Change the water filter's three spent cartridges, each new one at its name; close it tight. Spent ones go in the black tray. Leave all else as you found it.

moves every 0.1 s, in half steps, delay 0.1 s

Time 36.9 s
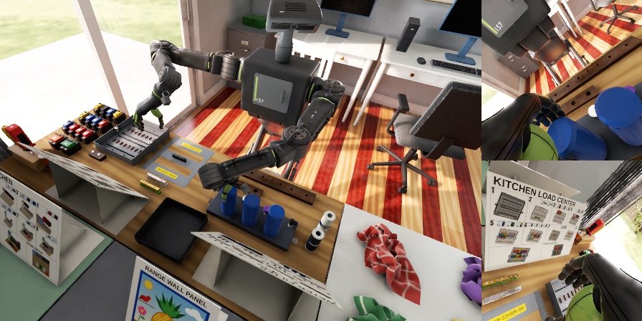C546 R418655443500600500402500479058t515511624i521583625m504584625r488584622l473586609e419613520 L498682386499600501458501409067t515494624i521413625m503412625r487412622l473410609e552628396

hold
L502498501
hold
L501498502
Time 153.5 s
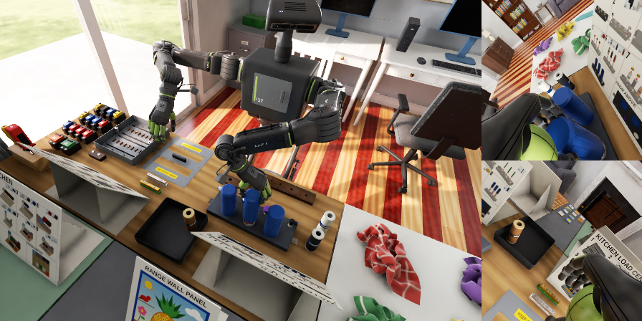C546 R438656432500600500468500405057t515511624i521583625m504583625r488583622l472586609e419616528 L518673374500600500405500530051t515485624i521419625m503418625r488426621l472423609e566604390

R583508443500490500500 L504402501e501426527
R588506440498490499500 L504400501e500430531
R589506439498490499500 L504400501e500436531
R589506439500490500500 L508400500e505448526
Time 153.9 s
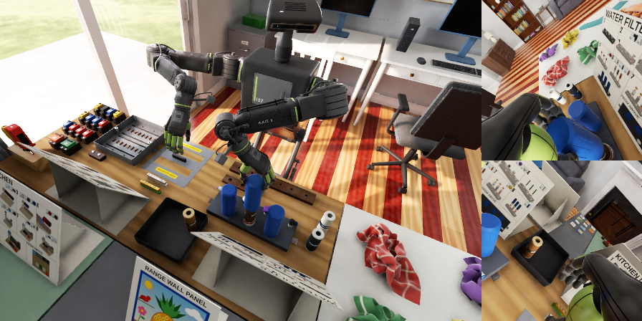C546 R456659420500600500475500403058t515511624i521583625m504583625r488584622l472586609e418613510 L519652374500600500404500530051t515485624i521419625m503418625r488426621l472423609e567589395

R588504440500490500500 L528410489e523456516
R588504440498490499500 L549426478e539454517
R591504439498490499500 L570442469e553460510
R590504441498490499500 L582458464e562466508
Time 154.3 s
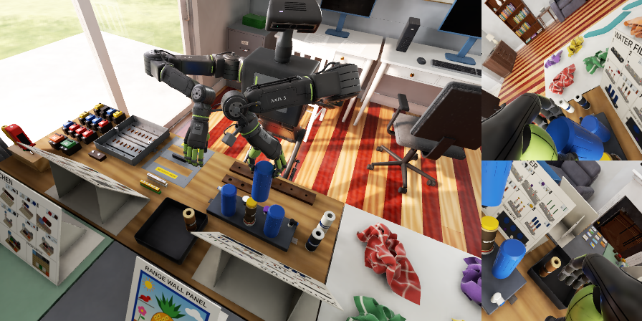C546 R475660407500600500483500401058t515511624i521583625m504583625r488584622l472586609e422610486 L526634370500600500404500530051t516485624i521419625m503418625r488426621l472423609e572577400

R588504440498490499500 L587470459e563470506
R586506440500490500500e553510410 L587476459e565482503
R586510440500490500500e557514416 L588480457e567494497
R586514442498492499500 L587482459e565500496
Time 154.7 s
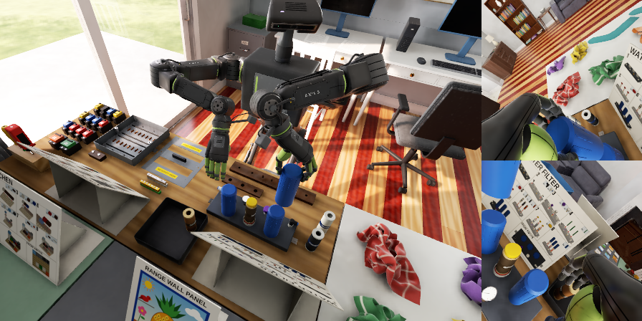C546 R494662393500600501491501400058t515511624i521583625m504583625r488584622l472586609e433610466 L545628361500600500404500529051t515485624i521419625m503418625r488426621l472423609e587571402

R583516443498492499500 L582480462500500500500e561500497
R583524445498490499500 L575480466e552502499
R576534448498490499500 L559480474
R565550457498490499500 L538482483
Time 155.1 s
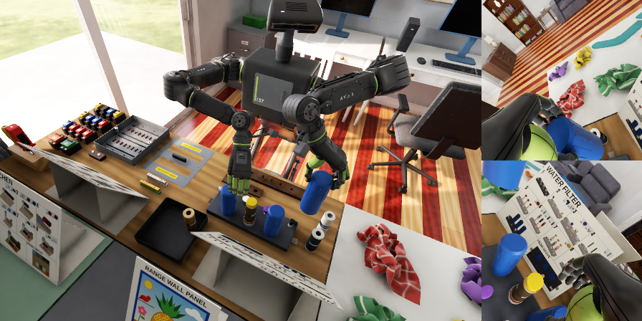C546 R513667380500600501498501400058t515511624i521583625m504583625r488584622l472586609e448612450 L562625352500600501404500530051t516485624i521419625m503418625r488426621l472423609e601571402

R540562475498492499500 L517488492
R515572491 L504494501
R500566500
R497554503
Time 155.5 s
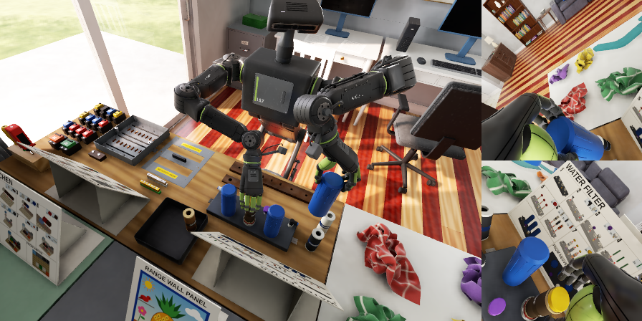C546 R521681375500600501502501400058t515511624i521583625m504584625r488584622l472586609e457620443 L566623350500600500404500530051t516485624i521419625m503418625r488426621l472423609e604571402

R499528504
hold
R499498502
hold
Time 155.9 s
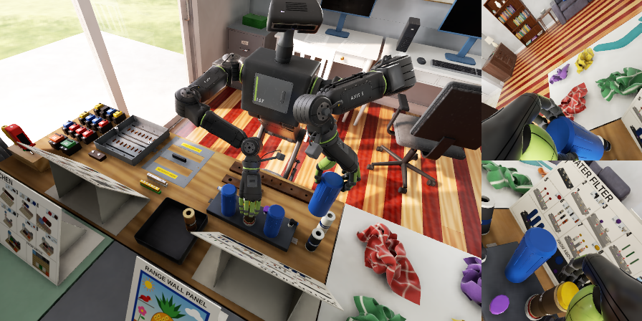C546 R521687375500600500502500400058t515511624i521583625m504584625r488584622l472586609e458625443 L566623351500600500404500530051t516485624i521419625m503418625r488426621l472423609e605571402

hold
hold
R497498503 L497498503
R495498505 L495498505
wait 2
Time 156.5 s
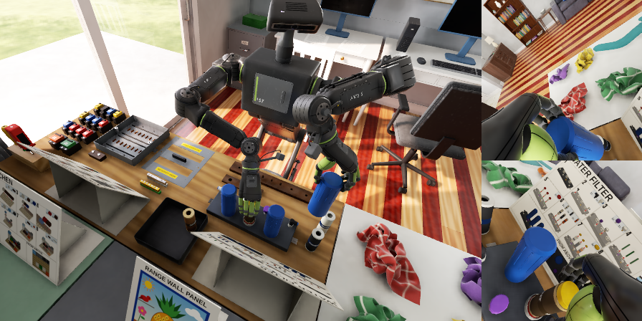C546 R520687375500600500502500400058t515511624i521583625m504584625r488584622l472586609e457625443 L565623351500600500404500530051t516485624i521419625m503418625r488426621l472423609e604571402

hold
R499496498t500503500i500497500m500498500r500498500l500498500
R497496495t500506500i500495500m500495500r500495500l500495500
R499496498i500495500
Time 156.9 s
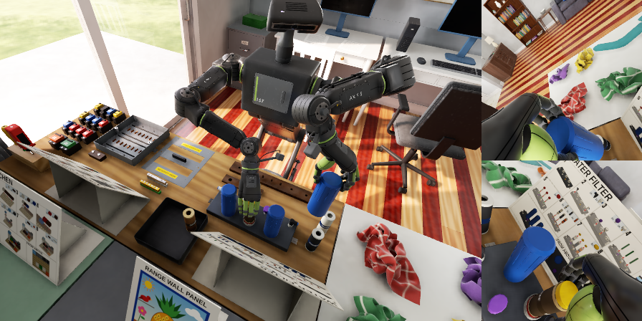C546 R520687374500600500502500400056t515512624i521582625m504583625r488583622l472584609e457625443 L565623351500600500404500530051t516485624i521419625m503418625r488426621l472423609e604571402

Rt500505500i500495500m500495500r500495500l500496500
Rt500504500i500495500m500495500r500495500l500496500
Ri500495500m500495500r500495500l500495500
Rt500503500i500495500m500495500r500495500l500495500
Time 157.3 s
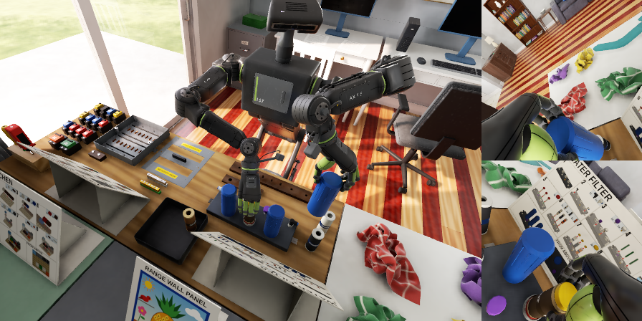C546 R520687374500600500502500400043t515518624i521575625m504576625r488576622l472578609e457625443 L565623351500600500404500530051t516485624i521419625m503418625r488426621l472423609e604571402

Rt500504500i500496500m500495500r500495500l500495500
Ri500496500m500495500r500495500l500495500 Lt501461488m502514497r501502500
Rt500499500i500498500m500495500r500495500l500495500
Rt500507499i500497499m500499499r500496500l501496500
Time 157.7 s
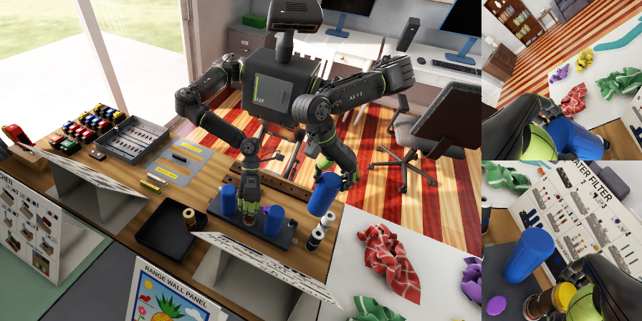C546 R520687374500600500502500400037t515519624i521571625m504571625r488570622l472572609e457625443 L565623351500600500404500530051t515485624i521419625m504418625r488426621l472423609e604571402

R499494502t502522495i500490498m500496498
R499476502t503536488i499484495m501493497 L499496504
R499450502t504537487i499481495m501490497
R499424502i499478493m501488496r500498500l500498500
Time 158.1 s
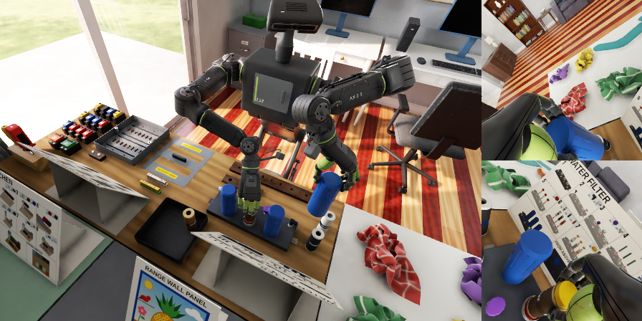C546 R520684374500600500502500400034t515523624i521572625m504572625r488567622l473569609e457624443 L565623351500600500404500530052t515485624i521419625m504418626r488425622l472423609e604571402

R499408504t503534488m500487496
R499398504
R496398501
R481406501500504500500
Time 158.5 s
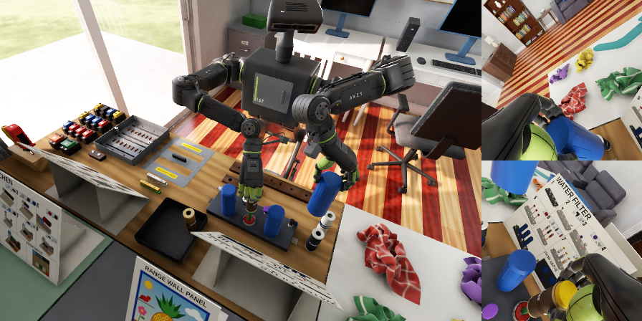C546 R520664374500600500502500400033t515523624i521572625m503571625r488565622l473567609e457613444 L565623351500600500404500530052t515485624i521419625m504418626r488425622l472423609e604571402

R462418502500508500500
R435438504500510500500
R412460504500512500500 Lt503461488i498522496
R401482505500512500500
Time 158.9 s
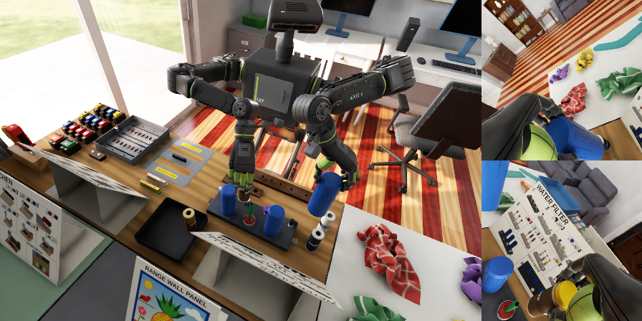C546 R509649374500600500496500400033t515523624i521572625m503571625r488565622l473567609e453605448 L565623351500600500404500530052t515485624i521419625m504418626r488425622l472423609e604571402

R400496505500512500500
R401508505500510500500
R401516505500510500500
R401520505500512500500
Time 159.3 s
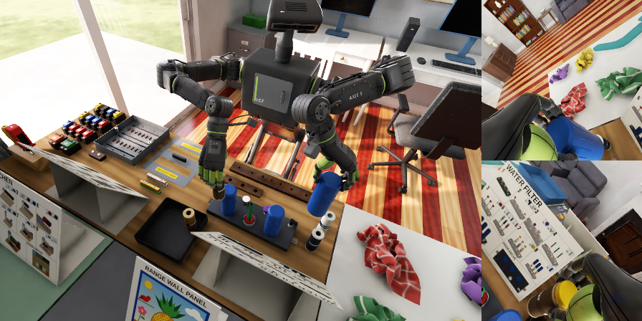C546 R485650374500600500486500401033t515523624i521572625m503571625r488565622l473567609e440607459 L565623351500600500404500530052t515485624i521419625m504418626r488426622l472423609e604571402

R404524504500512500500
R406528504499512502500
R406532504499512502500
R412536504500510500500
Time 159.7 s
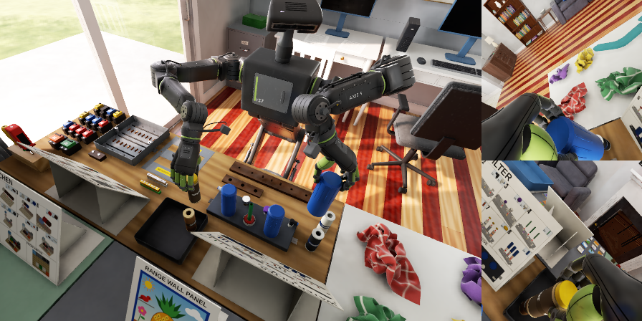C546 R466655374500600500478500402033t515523624i521572625m503571625r488565622l473567609e434610464 L565623351500600500404500530052t515485624i521419625m504418626r488426622l472423609e604571402

R422538504500510500500
R443536504500508500500
R464530503499506502500
R483516502
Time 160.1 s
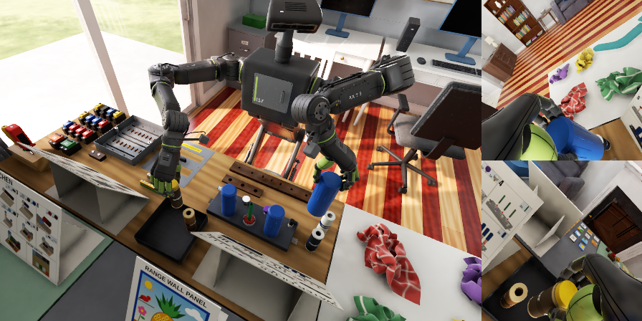C546 R451664374500600500472500404033t515523624i521572625m503571625r488565622l473567609e430615469 L565623351500600500404500530052t515485624i521419625m504418626r488426622l472423609e604571402

hold
hold
hold
Lt504461488
R501496502
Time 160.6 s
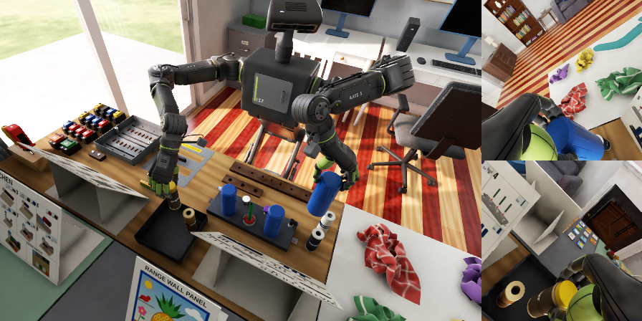C546 R450665374500600500471500404033t515523624i521572625m503571625r488565622l473567609e430617470 L565623351500600500404500530052t515485624i521419625m504418626r488426622l472423609e604571402

R503496503
hold
hold
R502496501
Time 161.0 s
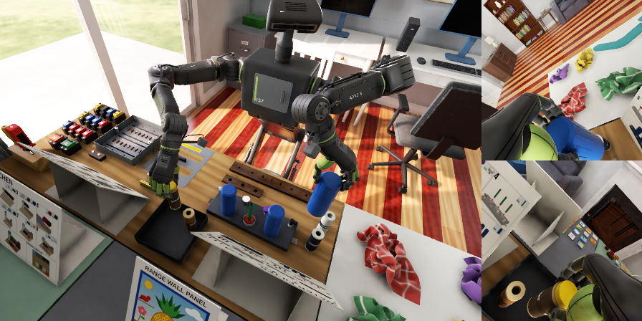C546 R450665374500600500471500404033t515523624i521572625m503571625r488565622l473567609e430616470 L565623351500600500404500530052t516485625i521419625m504418626r488426622l472423609e604571402

hold
R501500502
R505518503501500498500
R509540504
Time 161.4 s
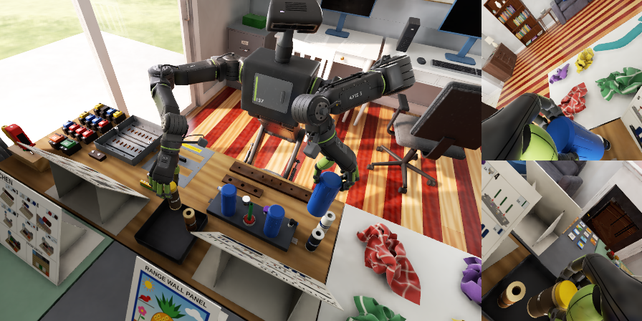C546 R451667374500600500471500404033t515523624i521572625m503571625r488565622l473567609e430617470 L565623351500600500404500530052t516485625i521419625m504418626r488426622l472423609e604571402

R509566504
R505582503
R501586502
R501580502
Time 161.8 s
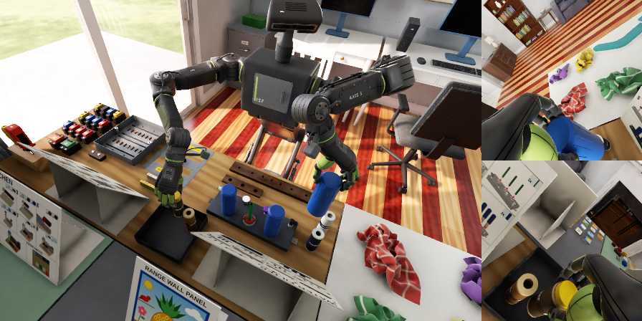C546 R452682374500600500471501404033t515523624i521572625m503571625r488565622l473567609e430623469 L565623351500600500404500530052t516485625i521419625m504418626r488426622l472423609e604571402

R501562502
R501544502 Lt501461488i498523496r500501500
R501528504
R501516502
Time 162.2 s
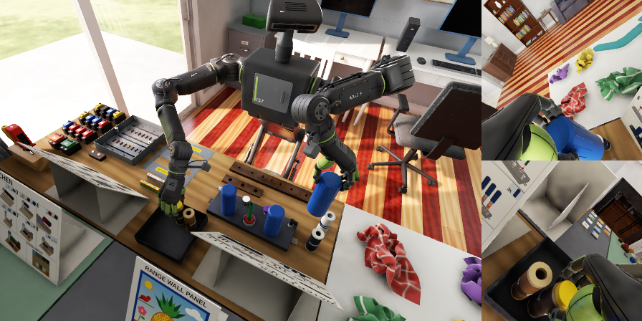C546 R452695374500600501471501404033t515523624i521572625m503571625r488565622l473567609e431630468 L565623351500600500404500530052t516485624i520419625m504418626r488426622l472423609e604571402

hold
hold
R499504502
hold
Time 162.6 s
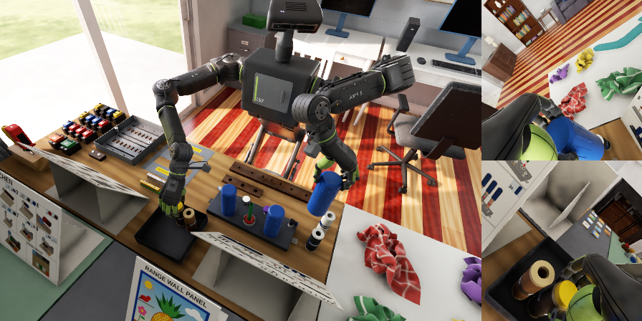C546 R452696374500600500471500404033t515523624i521571625m503571625r488565622l473567609e431631468 L565623351500600500404500530052t516485624i520419625m504418626r488426622l472423609e604571402

R499498502500500500500
hold
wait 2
R501496502
hold
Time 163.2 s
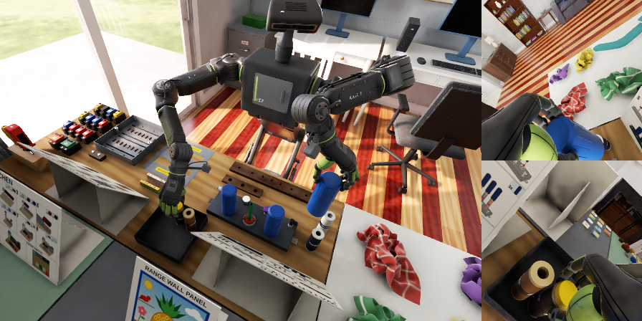C546 R452696374500600500471500404033t515523624i521571625m503571625r488565622l473567609e431631468 L565623351500600500404500530052t516485624i520419625m504418626r488426622l472423609e604571402

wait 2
Rt503532489i499478494m501488496
R499502502t501516496i499489498m501494498
R499504504500498500500t500499500i500501500m500501500
Rt500498500i500503500m500502500r500503500l500503500
Rt500497500i500505500m500504500r500505500l500505500
R499502502500498500500t500490500i500510500m500510500r500515500l500513500
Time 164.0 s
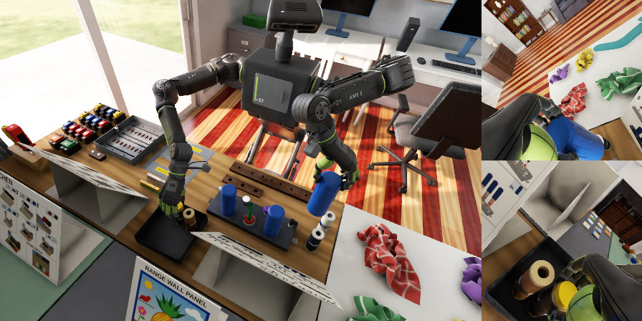C546 R452696374500600500472500404037t515521624i521573625m503573625r488566622l473568609e431631468 L565623351500600500404500530052t516485624i520419625m504418626r488426622l472423609e604571402

R502498501t500490500i500507500m500508500r500512500
R501496502500498500500t500494500i500503500m500504500r500510500l500509500 Lt500462488i499523496
R501490502t500499500l500505500
R499474502500502500500t500501500
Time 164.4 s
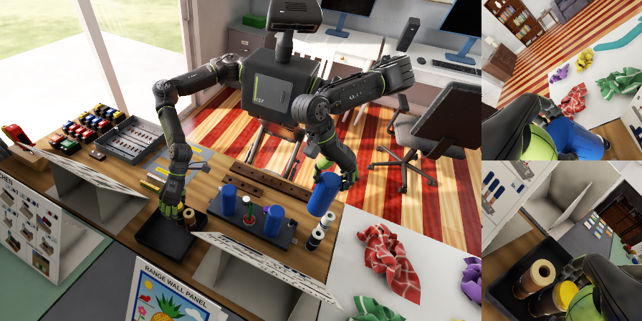C546 R452697374500600500473500404055t515512624i521581625m503581625r488579622l473580609e431632468 L565623351500600500404500530052t515485624i520419625m504418626r488426622l472423609e604571402

R502454501500506500500t500501500 Lr501503499
R511434499t500501500
R522422493
R550428484 Lt503462488r501504499
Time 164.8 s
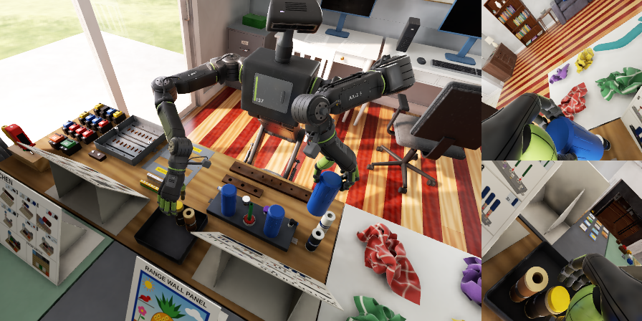C546 R453688374500600500471500404053t515513624i521580625m503580625r488581622l473583610e431627468 L565623351500600500404500530052t514485624i521419626m504418626r488425622l472423609e604571402

R575438476500502500500
R586450471
R591458470
R595468469
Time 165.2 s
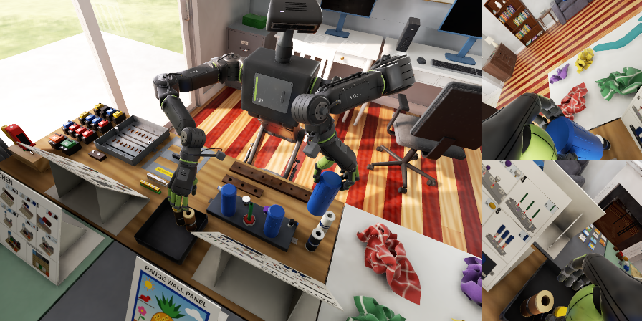C546 R467674369500600500470500405053t515513624i521580625m503580625r488581622l473583610e436621460 L565623351500600500404500530052t514485624i521419626m504418626r488426621l472423609e604571402

R595472469
R590476472
R586478473
R570484479498502499500
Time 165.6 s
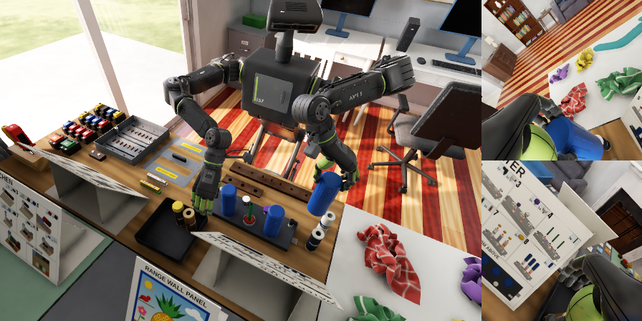C546 R487668362500600500470501405053t515513624i521580625m503580625r488581622l473583610e449618448 L565623351500600500404500530052t514485624i521419626m504418626r488426621l472423609e604571402

R547490487
R522494495
R506496500
hold
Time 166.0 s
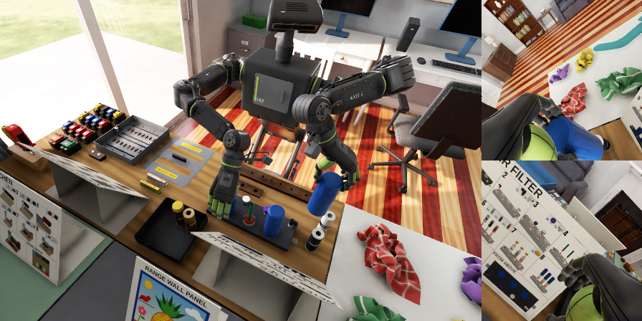C546 R499666359500600500469500405053t515513624i521580625m503580625r488581622l473583610e458616443 L565623351500600500404500530052t514485624i521419626m504418626r488426621l472423609e604571402

Lt504461488m500515496
hold
hold
R499498504
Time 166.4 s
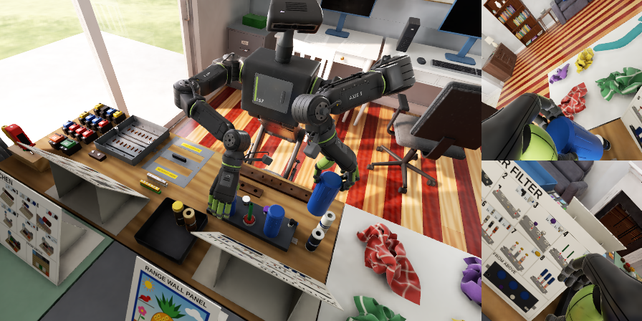C546 R499666358500600500469500405053t515513624i521580625m503580625r488581622l473583610e458616443 L565623351500600500404500530051t516485624i520419626m503418625r488426621l472423609e604571402

R497500505
hold
hold
hold
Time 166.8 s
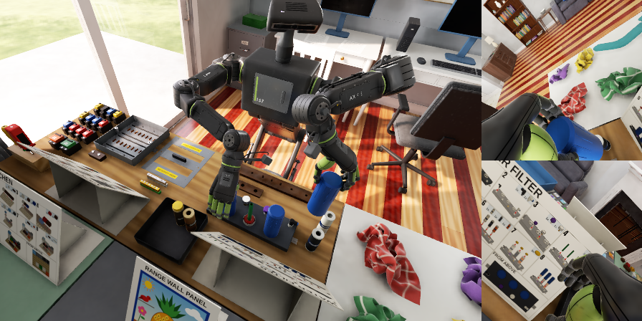C546 R498666359500600500469500405053t515513624i521580625m503580625r488581622l473583610e457616443 L565623351500600500404500530051t516485624i520419626m503418625r488426621l472423609e604571402

B500500503
Lt501461488m502514497 B500500513
B500500526
R501496502 B500500540
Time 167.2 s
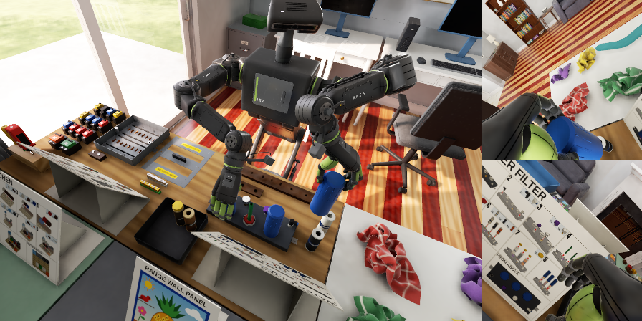C546 R502667357500600500472500404053t515513624i521580625m503580625r488581622l473583610e458617442 L569623351500600500404500527052t516485624i520419626m503418625r488426621l472423609e606571403

B499500551
B499500561
B500500568
B500500572
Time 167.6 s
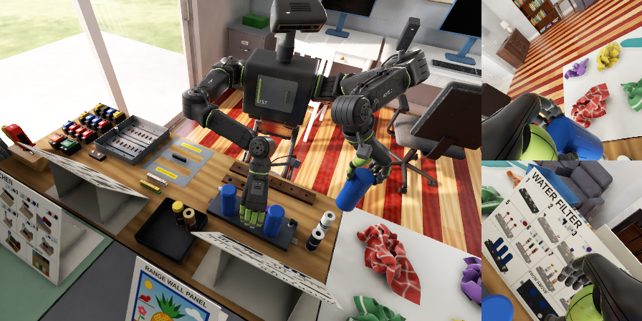C546 R526666352500600500488500401053t515513624i521580625m503580625r488581622l473583610e468616429 L593623357500600500401500511052t516485624i520419626m504418625r488426621l472423609e619571412

B499500574
B499500573
Lt500461488r500502500 B500500568
B500500561
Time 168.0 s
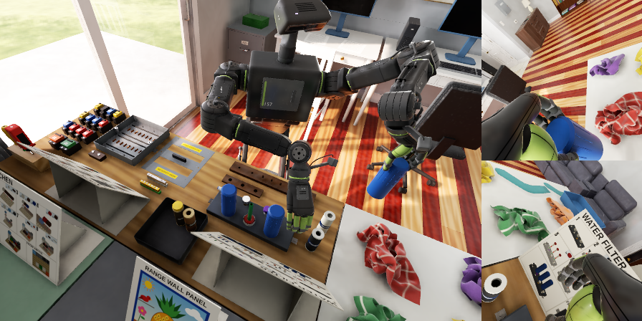C546 R558666350500600500510500401053t515513624i521580625m503580625r488581622l473583610e485616412 L623623370500600500401500489052t516485624i520419626m504418625r488426621l472423609e636571430

B500500552
B500500541
B500500528
B500500514
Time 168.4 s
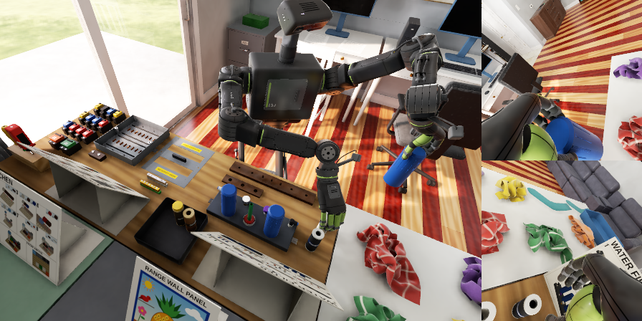C546 R580666353500600500524500403053t515513624i521580625m503580625r488581622l473583610e499616403 L640623382500600500403500474052t515485624i520419626m504418625r488426622l472423609e645571444

hold
hold
hold
hold
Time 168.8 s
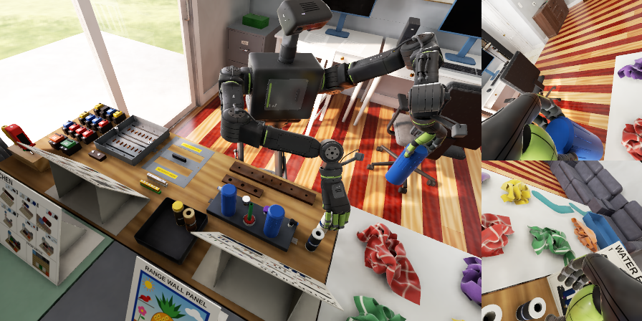C546 R582666353500600500526500403053t515513624i521580625m503580625r488581622l473583610e501616401 L642623383500600500404500473052t515485624i520419626m504418625r488426622l472423609e647571447

hold
R494520500t500499500i500502500m501501500r500501500l500501500
R488544497
R489570495
R491584496m500501500
